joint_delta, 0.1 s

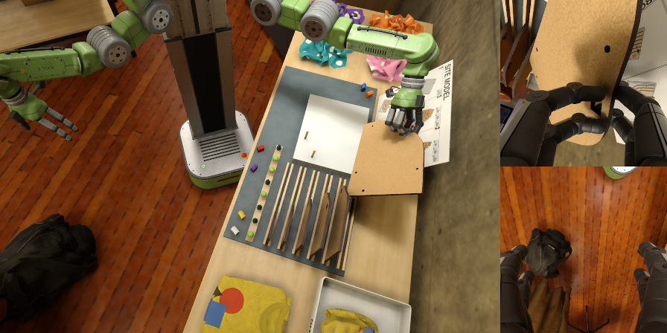R joints 62 -20 87 51 107 163 -13, 268 -548 222, 0 0 -100, 54 84 0, 126, tips 18 -74 147, 18 74 147, -18 74 147, -18 -74 147. L joints 44 15 64 21 68 -98 -104, 616 504 232, 63 -24 -74, 8 97 -24, 0, tips 18 21 146, 18 13 122, -18 17 118, -18 23 146. Torso joints 788. Base. Camera 943 -100 1028, -41 14 -90, 29 96 1

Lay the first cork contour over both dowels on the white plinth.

R501499510492497503496500 L565576455438598353571500t500484494i500506499m500503498r500491497 T497 B500500500
